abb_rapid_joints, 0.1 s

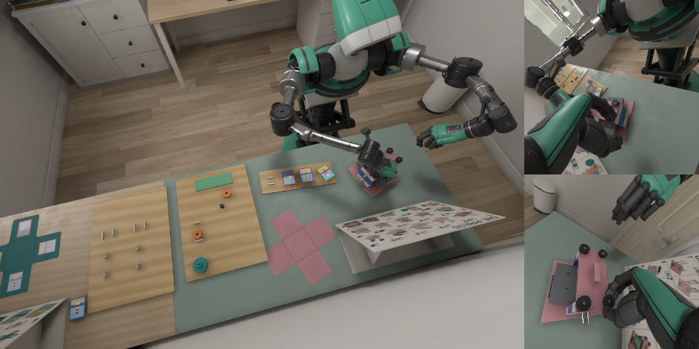R joints 108 36 -83 81 112 -70 -32, 578 -55 122, 0 -1 -100, 24 97 -1, 17, tips 15 30 124, 23 62 125, 6 63 125, -9 40 61, -21 40 55. L joints 116 34 -83 63 132 -104 -78, 540 144 197, -1 0 -100, 49 87 0, 34, tips 15 -22 124, 23 -71 126, 7 -71 125, -10 -40 66, -22 -39 59. Torso joints 174. Base. Camera 887 -567 1021, -43 8 -90, 25 97 -4
T_ROB_R: MoveAbsJ [108.4,35.7,-83.2,80.9,111.8,-69.8,-32.1], vmax, fine, tool0;
T_ROB_R: g_MoveTo 17.2;
T_ROB_R: Set_thumb [14.9,30.2,124.0];
T_ROB_R: Set_index [23.5,61.8,125.2];
T_ROB_R: Set_middle [5.8,62.9,124.6];
T_ROB_R: Set_ring [-9.5,40.3,60.8];
T_ROB_R: Set_little [-21.2,39.6,55.0];
T_ROB_L: MoveAbsJ [115.9,33.9,-83.2,63.0,132.1,-103.8,-78.0], vmax, fine, tool0;
T_ROB_L: g_MoveTo 34.0;
T_ROB_L: Set_thumb [15.0,-22.0,124.0];
T_ROB_L: Set_index [23.3,-71.2,125.6];
T_ROB_L: Set_middle [6.6,-70.9,125.4];
T_ROB_L: Set_ring [-9.8,-40.0,65.6];
T_ROB_L: Set_little [-21.7,-38.9,59.1];
Set_torso [174.2];
Set_base [0.0,0.0,0.0];

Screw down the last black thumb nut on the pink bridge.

T_ROB_R: MoveAbsJ [113.7,40.4,-89.8,93.5,96.7,-60.5,3.6], vmax, fine, tool0;
T_ROB_R: g_MoveTo 2.2;
T_ROB_R: Set_thumb [16.9,43.2,120.0];
T_ROB_R: Set_index [22.5,55.8,123.3];
T_ROB_R: Set_middle [5.8,57.9,122.6];
T_ROB_R: Set_ring [-9.5,40.4,58.4];
T_ROB_R: Set_little [-20.1,40.6,53.6];
T_ROB_L: MoveAbsJ [116.0,33.7,-83.2,62.7,132.1,-103.9,-78.1], vmax, fine, tool0;
T_ROB_L: Set_thumb [14.9,-22.0,123.9];
T_ROB_L: Set_index [23.3,-71.1,125.6];
T_ROB_L: Set_middle [6.0,-71.7,125.1];
T_ROB_L: Set_little [-21.5,-38.9,59.2];
Set_base [0.1,0.0,0.0];
